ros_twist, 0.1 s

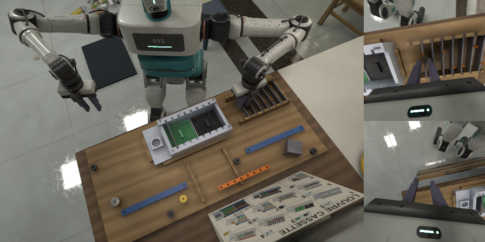R 391 -269 151, 0 0 -100, -13 99 0, 40. L 281 368 61, -1 0 -100, -49 87 1, 21. Base. Camera 843 216 1006, -43 -11 -89, -10 99 -7

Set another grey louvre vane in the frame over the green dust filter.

right_twist: {linear: {x: 0.000, y: 0.000, z: 0.000}, angular: {x: 0.00, y: 0.00, z: 0.00}}
right_gripper: {position: 0.040}
left_twist: {linear: {x: 0.000, y: -0.001, z: -0.029}, angular: {x: 0.00, y: 0.03, z: 0.01}}
left_gripper: {position: 0.000}
cmd_vel: {linear: {x: 0.000, y: 0.000}, angular: {z: 0.00}}
